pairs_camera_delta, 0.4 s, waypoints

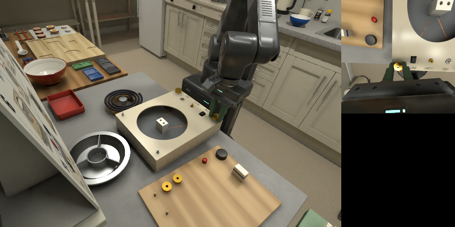R 147 7 644, -8 76 65, -73 -48 48, 22. Base. Camera 1345, 8 -76 -65

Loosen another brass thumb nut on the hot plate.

position x=+0 y=+0 z=+1 rotation rx=+4.1 ry=-40.4 rz=-34.5 grip=-22 | base forward=+0 left=+0 turn_left=+0.0
